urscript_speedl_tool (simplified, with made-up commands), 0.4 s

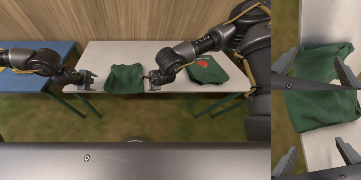R 91 466 379, -16 85 51, -7 -53 85, 81. L -269 466 379, 16 84 51, 8 -53 85, 80. Base. Head 0 55. Camera 579, 0 82 57, 100 0 0

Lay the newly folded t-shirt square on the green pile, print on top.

right: speedl(in_tool([0.000, -0.001, -0.001, 0.00, 0.00, 0.00]), a=5)
right: rq_move(68)
left: speedl(in_tool([0.000, -0.001, -0.001, 0.00, 0.00, 0.00]), a=5)
left: rq_move(70)
set_base([-0.162, 0.000, 0.000])
set_head([0.00, 0.00])
